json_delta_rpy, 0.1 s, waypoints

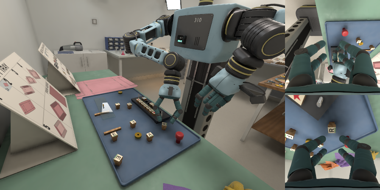R 364 174 74, 29 30 -91, -73 69 0, 30, tips 18 -23 131, 19 23 131, -19 23 131, -19 -23 131. L 295 276 168, 0 -34 -94, 100 0 1, 31, tips 19 23 131, 19 -24 132, -19 -23 131, -19 23 131. Base. Camera 671 471 374, -49 -75 -44, -85 52 6

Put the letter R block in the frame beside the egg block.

{"right": {"position": {"x": 0.0, "y": -0.9, "z": -5.4}, "rotation": {"roll": 0.0, "pitch": -0.1, "yaw": -0.1}, "thumb": {"thumb_x": 0.0, "thumb_y": 0.2, "thumb_z": 0.0}, "index": {"index_x": 0.0, "index_y": 0.3, "index_z": -0.4}, "ring": {"ring_x": 0.0, "ring_y": 0.7, "ring_z": -0.9}}, "left": {"position": {"x": 0.1, "y": 0.4, "z": -0.2}, "rotation": {"roll": -0.1, "pitch": 0.2, "yaw": -0.5}, "thumb": {"thumb_x": -0.3, "thumb_y": -0.3, "thumb_z": 0.0}, "index": {"index_x": 0.0, "index_y": 0.3, "index_z": -0.1}, "middle": {"middle_x": 0.0, "middle_y": 1.3, "middle_z": -0.6}, "ring": {"ring_x": 0.0, "ring_y": -1.3, "ring_z": -0.6}}, "base": {"forward": 0.2, "left": 0.5, "turn_left": 0.0}}
